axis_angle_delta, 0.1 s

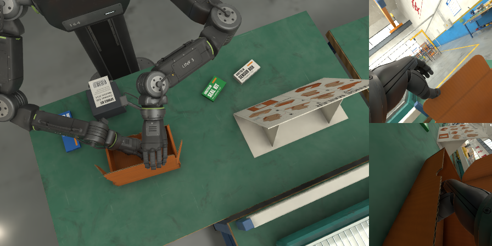R 511 -43 816, 27 -6 -96, 29 96 3, 39, tips 12 14 105, 18 66 105, 3 65 105, -10 66 102, -23 67 92. L 622 11 1124, 43 -21 -88, -84 27 -48, 38, tips 13 -14 104, 18 -65 105, 3 -65 105, -10 -65 102, -23 -66 92. Base. Camera 801 36 1927, -28 12 -95, 38 93 0

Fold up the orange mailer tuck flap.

right position: 0.0 -0.3 -1.9; rotation: -0.58 0.81 -0.01 0.8; gripper: 4.2; thumb: 0.7 -0.1 0.1; index: 0.3 0.4 0.1; middle: 0.0 0.0 0.0; ring: 0.0 0.0 0.0; little: 0.0 0.0 0.0
left position: 0.3 0.2 -2.9; rotation: -0.38 -0.93 0.00 3.0; gripper: 3.0; thumb: 0.0 -0.4 0.0; index: 0.0 0.4 0.0; middle: 0.0 0.4 0.0; ring: 0.0 0.5 0.0; little: 0.0 0.4 0.0
base: 0.0 0.0 0.0
